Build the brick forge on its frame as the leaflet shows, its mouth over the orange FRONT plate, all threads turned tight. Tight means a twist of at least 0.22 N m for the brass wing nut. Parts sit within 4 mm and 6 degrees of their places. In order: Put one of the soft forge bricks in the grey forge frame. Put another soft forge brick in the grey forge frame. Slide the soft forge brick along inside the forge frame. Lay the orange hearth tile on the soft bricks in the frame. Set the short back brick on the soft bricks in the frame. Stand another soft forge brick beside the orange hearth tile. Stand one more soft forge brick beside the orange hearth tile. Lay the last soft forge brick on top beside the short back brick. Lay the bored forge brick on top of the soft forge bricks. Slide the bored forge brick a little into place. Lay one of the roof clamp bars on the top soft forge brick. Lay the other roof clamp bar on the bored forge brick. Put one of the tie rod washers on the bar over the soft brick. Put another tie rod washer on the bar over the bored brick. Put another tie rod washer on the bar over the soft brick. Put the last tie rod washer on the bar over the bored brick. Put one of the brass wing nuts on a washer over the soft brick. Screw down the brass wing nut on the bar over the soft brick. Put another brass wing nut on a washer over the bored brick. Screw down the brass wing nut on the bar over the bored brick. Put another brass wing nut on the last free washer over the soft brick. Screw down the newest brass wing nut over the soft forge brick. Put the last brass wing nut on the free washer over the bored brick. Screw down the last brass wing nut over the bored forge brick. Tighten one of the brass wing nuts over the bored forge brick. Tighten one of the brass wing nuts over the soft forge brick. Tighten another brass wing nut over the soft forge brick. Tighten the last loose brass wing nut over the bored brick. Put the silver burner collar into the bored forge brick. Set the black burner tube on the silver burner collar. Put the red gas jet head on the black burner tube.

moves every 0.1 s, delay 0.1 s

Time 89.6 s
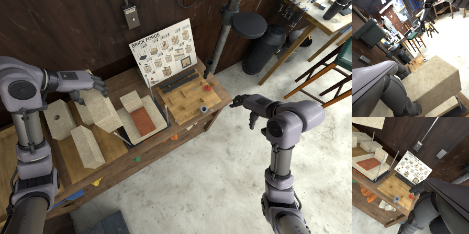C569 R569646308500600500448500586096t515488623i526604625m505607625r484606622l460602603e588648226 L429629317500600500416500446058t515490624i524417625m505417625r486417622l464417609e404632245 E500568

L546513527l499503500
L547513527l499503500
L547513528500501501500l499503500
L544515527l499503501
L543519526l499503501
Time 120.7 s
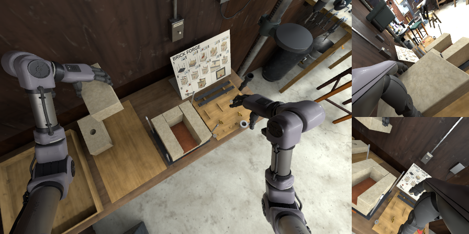C569 R568644309500600500450500586096t515488623i526604625m505607625r484606622l460602603e587645227 L418635334494600502415496447096t515509623i527385618m505385621r483386617l459394601e407627255 E500568

Li500515505r500509503 B499494503
Li500515505r500509503 B499488507
Li501515505m500515502r500509503 B499481511
Li501515505r500509503 B499474515
Lt500466503i501514505r500509503 B499467518
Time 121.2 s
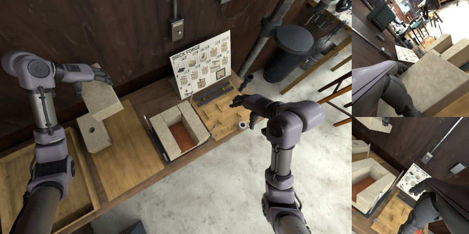C569 R567643307500600500449500586096t515488623i526604625m505607625r484606622l460602603e584645224 L417634331494600502415496447096t515509623i527385618m505385621r483386617l459394601e405626252 E500568

Li501514505r500509503 B498461521
Li501514505r500509503 B498457524
Li501514505r500509503 B498452528
Li501514505r500509503 B498447530
Li501514505r500509503 B498442533
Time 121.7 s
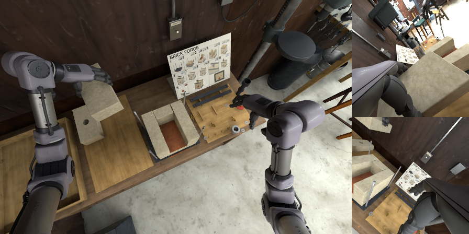C568 R569641313500600500448500585096t515488623i526604625m505607625r484606622l460602603e586643230 L418632335494600502416496446096t515509623i527385618m505386621r483386617l459394601e406625257 E500568

Li501514505r499509503 B498439534
Li501514505r499509503 B498436536
Li501514505r499509503 B498434538
Li501514505r499509503 B498431540
Li501514505r499508503 B498430540
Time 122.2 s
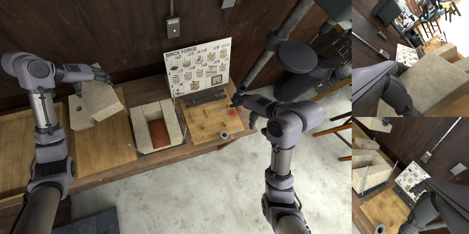C568 R570643309500600500448500585096t515488623i526604625m505607625r484606622l460602603e586645226 L418635331494600502416497445096t515509623i527385618m505386621r483386617l459394601e406627253 E500568

Li501514505r499508503 B498428541
Li501514505r499509503 B498428540
Li501514505r499509503 B497430539
Li501514505r499509503 B498429540
Li501514505r499509503 B498430540
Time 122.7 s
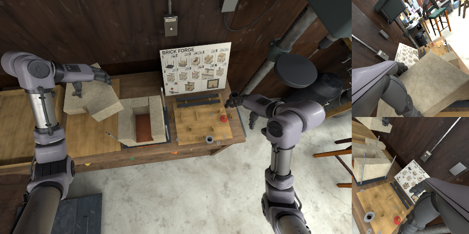C569 R565645307500600500449500586096t515488623i526604625m505607625r484606622l460602603e580647224 L414636331494600503415496447096t515509623i527385618m505386621r483386617l459394601e400628254 E500568

Lt499465504i501514505r499509503 B498432539
Li501514505r499509503 B498437536
Li501514505r499509503 B498440534
Li502513505r499509503 B498443532
Lt501464504i502513505r499509503 B498447530
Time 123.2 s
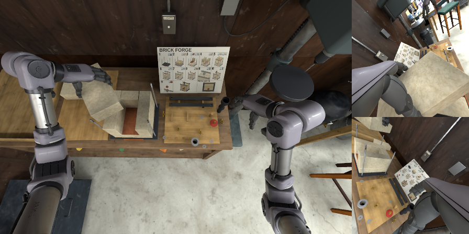C568 R570643311500600500448500586096t515488623i526604625m505607625r484606622l460602603e587645228 L420634334494600503416497446096t514511623i527385618m505386621r483386617l459394601e407627255 E500568

Li502513505r499509503 B498451528
Li502513505r499509503 B498458524
Li502514505r499509503 B498464520
Li502514505r499509503 B498469517
Li502514505r499509503 B499475514
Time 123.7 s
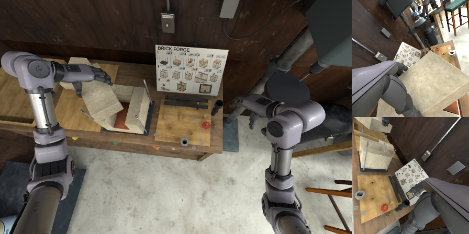C569 R567645309500600500449500586096t515488623i526604625m505607625r484606622l460602603e584647226 L416637332494600503416496446096t515510623i527384618m505386621r483386617l459394601e404629253 E500568

Li502514505r499509503 B499482511
Li502513505r499509503 B499488507
Li502513505r499509503
Li502513505r499509503
Li502514505r499509503
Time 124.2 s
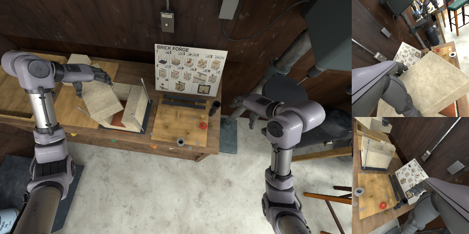C569 R566639307500600500450500587096t515488623i526604625m505607625r484606622l460602603e583641225 L416631333494600503415496448096t515510623i527384618m505386621r483386617l459394601e404623254 E500568

Li502514504r499509503
Li502513504m499515503r499509503
Li502513504r499509503
Li502513505r499509503
Li502513505r499509503
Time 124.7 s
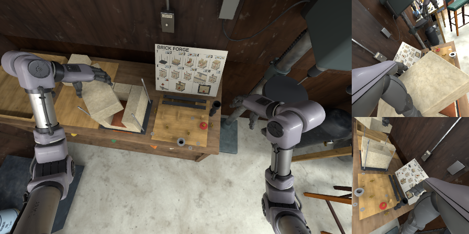C569 R566639307500600500450500587096t515488623i526604625m505607625r484606622l460602603e583641225 L416631333494600502415496448096t515510623i527385618m505386621r483386617l459394601e404623254 E500568

Li502513504r498509503
Li502513504m499515502r498509503
L500496501i502513504m499515502r498509503
L500488503500498500500i502512504r498508503
L501477505500495500500t501464504i502512505r498508503
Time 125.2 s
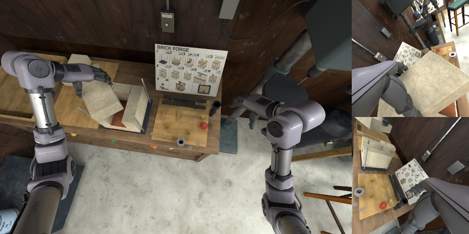C569 R566639307500600500450500587096t515488623i526604625m505607625r484606622l460602603e583641225 L416630333494600502415496447096t515510623i527385618m505386621r483386617l459394601e404623254 E500568

L503482511501490500500i502513505m499515503r498509503
L504497516501486500500i502513505m499516503r498509503
L506507518500484499500i502513504m499516502r498509503
L505508519500483500500i502513504m499516502r498509503
L505509519501482500500i502513504m499516502r498509503
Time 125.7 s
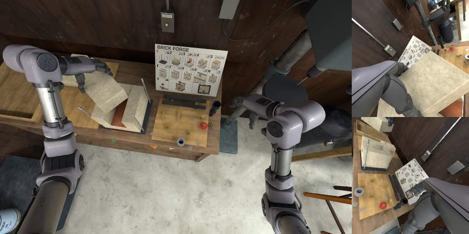C569 R566639307500600500450500587096t515488623i526604625m505607625r484606622l460602603e583641225 L417628340494600501429497429096t515510623i527385618m505385621r483385618l459394601e410623259 E500568

L505509519501482500500i502513504m499516502r498509503
L505509518501483500500i502512505m499516503r498509503
L505509519501483500500i502512505m499516503r498509503
L505509519501483501500i502513505m499516503r498509503
L505509519501483501500i502513504m499516502r498509503
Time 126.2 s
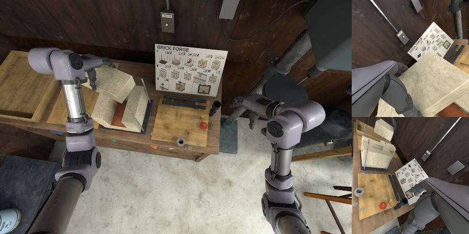C569 R566639307500600500450500587096t515488623i526604625m505607625r484606622l460602603e583641225 L420635350495600499457497410096t515510623i527384618m505385621r483386618l459394601e423625262 E500568

L505513519501483500500i502513504m499516502r498509503
L505518518501483500500i503513504m499516502r498509503
L504529514501488500500i503512504m499516502r498509503
L502539508501494501500i503512504m499516502r498509503
L500538502i503513505m499516503r498509503
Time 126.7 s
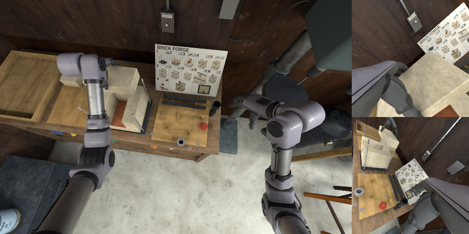C569 R566639307500600500450500587096t515488623i526604625m505607625r484606622l460602603e583641225 L423647359495600498483497401096t515510623i527385618m505386621r483386618l459394601e434626263 E500568

L500530500i503513505m499516503r498509503
L500516501501500500500i503513504m499516502r498509503
L500508501i503513504m499516502r498509503
Li503513504m499516502r498509503
Li503512504m499516502r498509503
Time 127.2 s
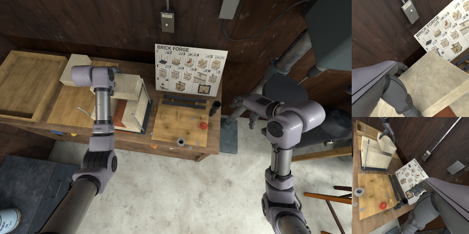C569 R566639307500600500450500587096t515488623i526604625m505607625r484606622l460602603e583641225 L423660359495600498485497401096t515510623i527385618m505386621r483386618l459394601e435630260 E500568

Li503512505m499516503r498509503
L499497501i503512505m499516503r498508503
Li503513505m499516503r498508503
L499499501501500501500i503513504m499516502r498509503
L499501500i503513504m499516502r498509503
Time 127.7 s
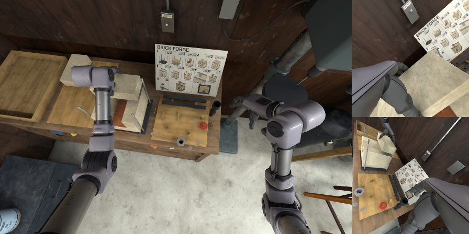C569 R566639307500600500450500587096t515488623i526604625m505607625r484606622l460602603e583641225 L423660359495600498484498401096t515510623i527384618m505385622r483385618l459394601e435630260 E500568

L500502500501501502500i503513504m499516502r498509503
L499502500i503512504m499516502r498509503
L499502501i503512504m499516502r498509503
L499503500500500501500i503512504m499516502r498509503
L500503501i503513504m499516502r498509503
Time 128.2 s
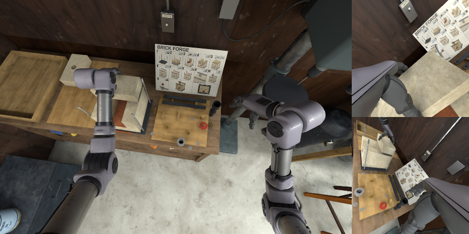C569 R566639307500600500450500587096t515488623i526604625m505607625r484606622l460602603e583641225 L422663359492600499484498401096t515510623i527385618m505386621r483386618l459394601e435630258 E500568

L500503501i503513504m499516502r498509503
L500502501i503512505m499516503r497509503
L500502501i503512505m499516503r497509503
L500502501i503513505m499516503r497509503
L499502501i504513504m499516502r497509503
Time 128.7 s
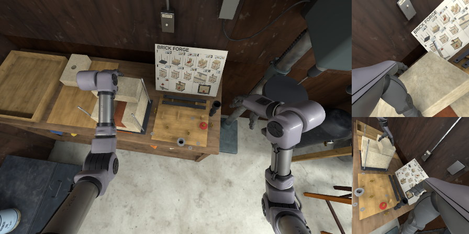C569 R566639307500600500450500587096t515488623i526604625m505607625r484606622l460602603e583641225 L422666359492600499484498401096t515510623i527384618m505386622r483386618l459394601e436631258 E500568

L499502501i504513504m499516502r497509503
L500501500i504513504m499516502r497508503
L500497500i504512504m499516502r497508502
Li504512504m499516502r497508502
Li504512504m499516502r497509503
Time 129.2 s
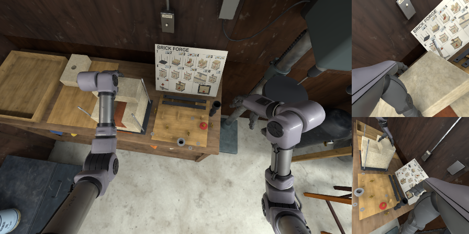C569 R566639307500600500450500587096t515488623i526604625m505607625r484606622l460602603e583641224 L422667359492600499484498401096t515511623i527385618m505386621r483386618l459394601e436631258 E500568

Lt500464504i504512505m499516503r497507502
Li504512505m499516503r497507502
Li504513505m499516503r497507502
L500500501t500479504i502508503m499510502r498504502
Lt500497501i500502500m500502500r500501500
L500500500t500501500i500500499m500500499r500499500
Li500499499m500499499r500499499l500499499
L500499500t499500500i500499499m500499499r500499499l500498499
L500499500t500501500i500498499m500499499r500499499l499497498
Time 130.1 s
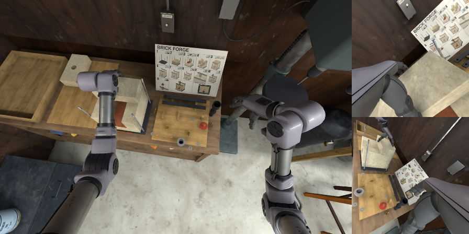C569 R566639307500600500450500587096t515488623i526604625m505607625r484606622l460602603e583641224 L422667359492600499484498401096t515514622i527383616m505384620r483384617l460395601e436631258 E500568

L499494499500501500500t500503497i501495497m500496497r500496497
L496482495500502500500t500510491i501494496m500493495r499493494l499496497
L490473489500505500500t500513490m500492494r499493494l499496496
L480474478499511499500t500512493i500498499m500495496l498492493
L471478469499516499500
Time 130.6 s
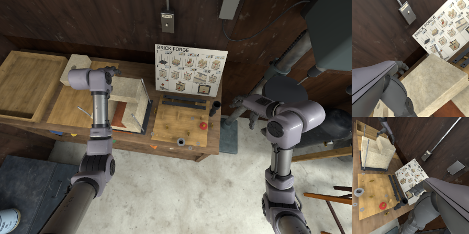C569 R566639307500600500450500587096t515488623i526604625m505607625r484606622l460602603e583641224 L419659355492600500478498403096t516516618i528377612m505376615r482377611l459390598e433631257 E500568

L467481465499518500500t499513494l499495495
L468482464499518499500t499512494l499496496
L468483465498518499500
L468484465498518499500
L467483464499518499500
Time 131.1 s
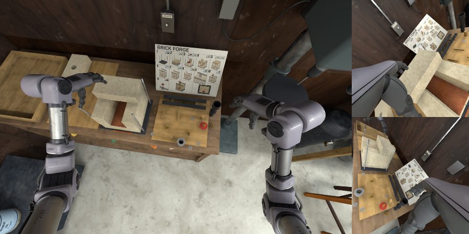C569 R566639307499600500450500587096t515488623i526604625m505607625r484606622l460602603e584641224 L402648337491600502447497415096t515529613i528377613m505375614r482376610l457382591e406630245 E500568

L466483463499518499500
L467483465498517498500
L467483464498518498500
L467487465499518499500
L472495470499515499500
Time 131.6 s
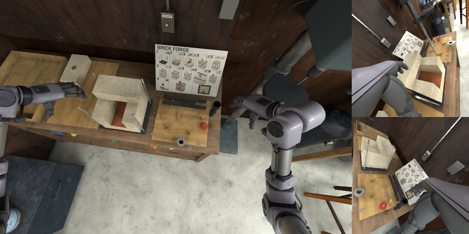C569 R566639307499600500450500587096t515488623i526604625m505607625r484606622l460602603e584641224 L386640319493600503424496436096t515530612i528377613m505375614r482376610l457382590e374611226 E500568

L481508480499509499500
L491516491499504499500
L498511497
hold
L499500500500500500500
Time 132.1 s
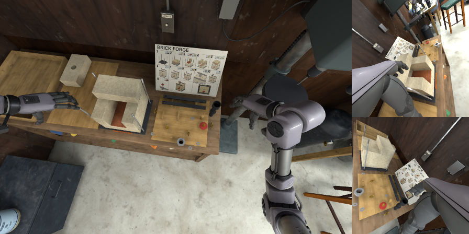C569 R566639307500600500450500587096t515488623i526604625m505607625r484606622l460602603e583641224 L378643310494600503414496448096t515530612i528377613m505375614r482376610l457382590e365600219 E500568

hold
hold
B500501499
B500505497
B501511494
B502518490
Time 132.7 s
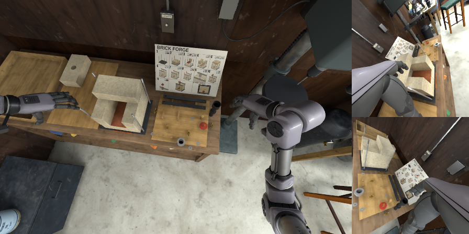C569 R566639307500600500450500587096t515488623i526604625m505607625r484606622l460602603e583641224 L377643311494600503414496449096t515530612i528377613m505375614r482376610l457382590e365600219 E500568

B502525486
B502531483
B503537479
B504543476
B504548473
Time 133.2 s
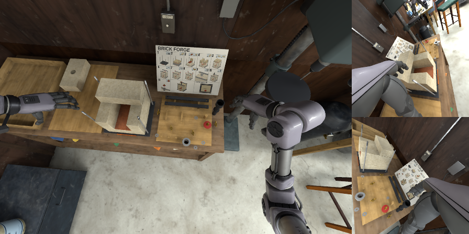C568 R567643309500600500450500586096t515488623i526604625m505607625r484606622l460602603e585645227 L379647312494600503415496448096t515530612i528377613m505375614r482376610l457382590e367603220 E500568

B505553471
B506556469
B506560466
B506565463
B507568462
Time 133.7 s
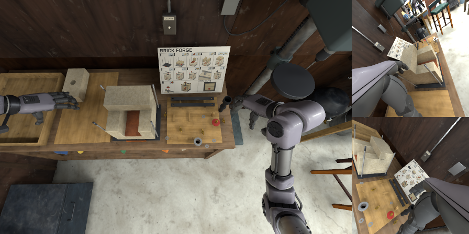C568 R565641311500600500451500587096t515488623i526604625m505607625r484606622l460602603e581643228 L377645317494600503414496450096t515530612i528377613m505375614r482376610l457382590e363602226 E500568

B507570461
B507570461
B507571460
B508570460
B508571460
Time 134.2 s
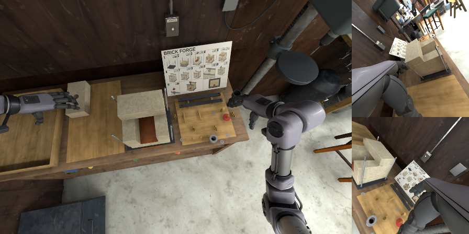C569 R563644306499600500451500587096t515488623i526604625m505607625r484606622l460602603e580645223 L375647311494600502414496449096t515530612i528377613m505375614r482376610l457382590e362604219 E500568

B507571460
B507568462
B507566463
B506563464
B506561466
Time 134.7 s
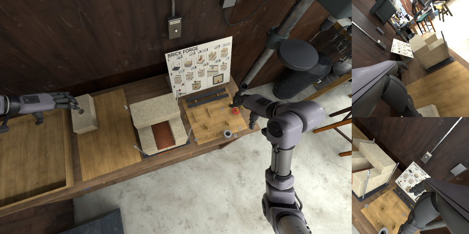C568 R568642309499600500451500587096t515488623i526604625m505607625r484606622l460602603e585644225 L380646314494600503414496450096t515530612i528377613m505375614r482376610l457382590e367603223 E500568

B506556469
B505551471
B504546473
B503542477
B503537479
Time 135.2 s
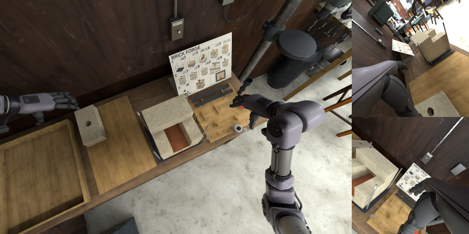C569 R566643307500600500450500587096t515488623i526604625m505607625r484606622l460602603e583645225 L377646311494600502414496449096t515530612i528377613m505375614r482376610l457382590e365603220 E500568

B503530483
B502524486
B501518490
B501511494
hold
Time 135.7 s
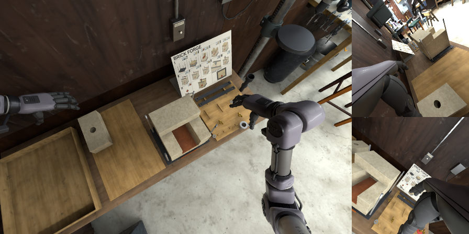C569 R563646308500600500451500587096t515488623i526604625m505607625r484606622l460602603e580648224 L375650314494600503414496450096t515530612i528377613m505375614r482376610l457382590e362607223 E500568

hold
hold
hold
hold
L500513501
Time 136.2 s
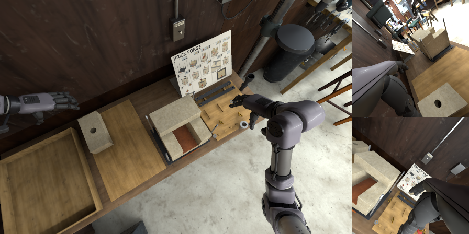C569 R564646308500600500451500587096t515488623i526604625m505607625r484606622l460602603e580648225 L375650313494600503414496450096t515530612i528377613m505375614r482376610l457382590e362607222 E500568

L499528502
L500539503
L499544503500501500500
L500548502
L500549502
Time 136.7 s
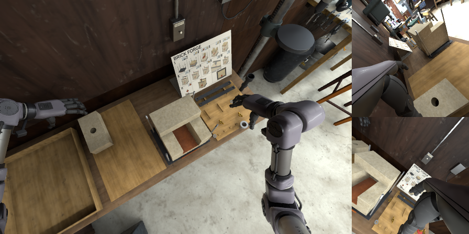C569 R564646308500600500451500587096t515488623i526604625m505607625r484606622l460602603e580648225 L375668315495600503413497450096t515530612i528377613m505375614r482376610l457382590e369618224 E500568

L500548501
L500548501
L500546500
L500545500
L500535500
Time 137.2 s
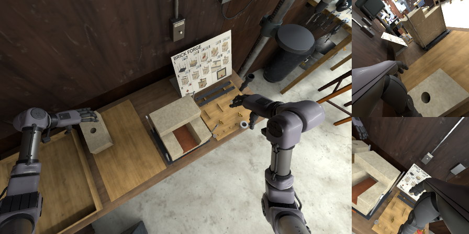C569 R564646308500600500451500587096t515488623i526604625m505607625r484606622l460602603e580648225 L375695315495600502413497450096t515530612i528377613m505375614r482376610l457382590e382631230 E500568

L500526500
L499514500
L500507500
hold
hold
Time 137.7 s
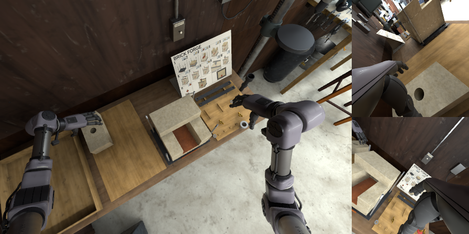C569 R564646308500600500451500587096t515488623i526604625m505607625r484606622l460602603e580648225 L375705315495600503413497450096t515530612i528377613m505375614r482376610l457382590e388634234 E500568

hold
hold
L499511501
L499522501t500500502i500502502m500503502r500501501l500502502
L501525501t500498504i500501501m500501501r500503503l501503503
L500523500t500495504i500503502m500503501
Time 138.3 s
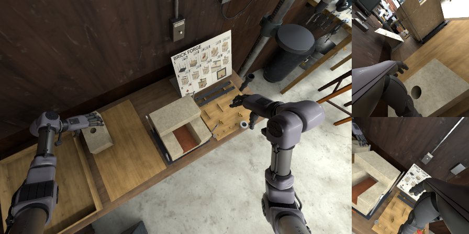C569 R564646308500600500451500587096t515488623i526604625m505607625r484606622l460602603e580648225 L375711315495600503413497450096t515530613i528378614m505377615r482376610l457383591e390634238 E500568

L500521500t500501500m500502501r500501501
L500518500t500499501m500501500r500501500
L501511500t500494503i500504502m500502501
Lt500501500i500500501m500500501
Lt499500500i500501500m500500501
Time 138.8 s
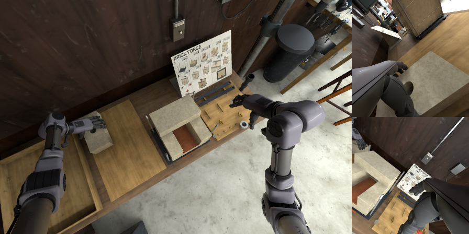C569 R564646308500600500451500587096t515488623i526604625m505607625r484606622l460602603e580648225 L375720315495600503413497450096t515525617i527382616m505379616r482379612l457385593e395633246 E500568

Lt499495503i500503502m500502501r501505504l501505504
Lt500499500i500503502m500503502r500502502l501503502
Lt500498500i500503502m500505503r500504503l501504504
Lt501499499i500498499m500504503r501505503l501504504
Lt500497500m500505503
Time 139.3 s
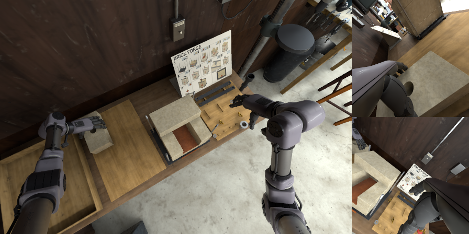C569 R564646308500600500451500587096t515488623i526604625m505607625r484606622l460602603e580648225 L375720315494600503413497450096t515523618i527383617m505383619r483383615l458389596e395633246 E500568

Lt500496502m500504503r501505503l501505503
Lt500495503m500499500r500500499l501505503
Lm500499500r500499499l501506503
Lt500499500m500499499l501505503
Lt500502499l501504502
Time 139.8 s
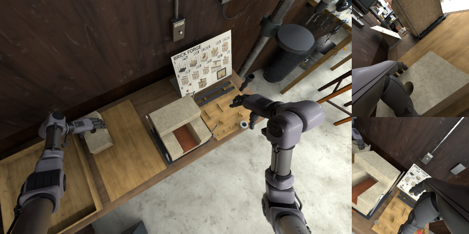C569 R564646308500600500451500587096t515488623i526604625m505607625r484606622l460602603e580648225 L375720315494600503413497450096t515517620i527381616m505384620r483384616l461401605e395633246 E500568

Ll501505502
Lt500498501l501504502
Lt500494503l500498499
hold
Lt500496502l500499500
Lt500497502l501503501
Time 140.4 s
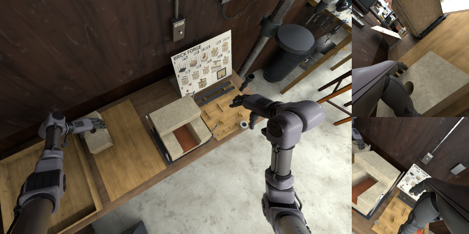C569 R564646308500600500451500587096t515488623i526604625m505607625r484606622l460602603e580648225 L375720315494600503413497450096t515515622i527381616m505384620r483384616l461403606e395633246 E500568

Lt500493502i500504502m500503501l499494497
Lt500479504i499510504m500507501r500503501l498490494
Lt501464504i499516506m500510502r500504502
Lt501461503i499517505m500512502r500506502
Li499517506m500513503
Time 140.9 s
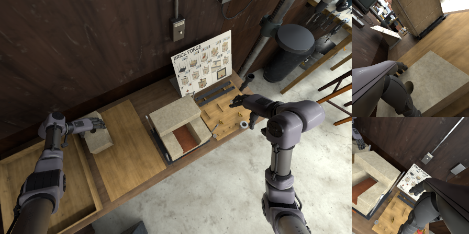C569 R564646308500600500451500587096t515488623i526604625m505607625r484606622l460602603e580648225 L375720315494600503413496450096t515510623i527384617m505384620r483384616l460396602e395633246 E500568

Lt501467503i499517506r500507503
Li499516506
Li499516506
hold
L500498501
L501485501
L502469501500499501500i499516505r500507503
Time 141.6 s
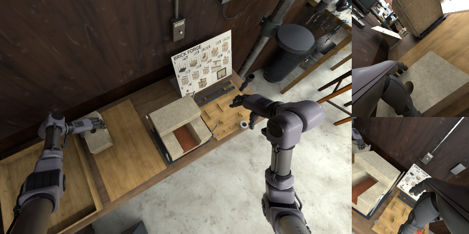C569 R564646308500600500451500587096t515488623i526604625m505607625r484606622l460602603e580648225 L375720315495600503413497450096t515509623i527384618m505385620r483384617l460395601e394633246 E500568

L503454503500497501500
L507444504500495500500
L514443506501492499500i500515505r500508503
L519445506501490499500
L523451507500488499500
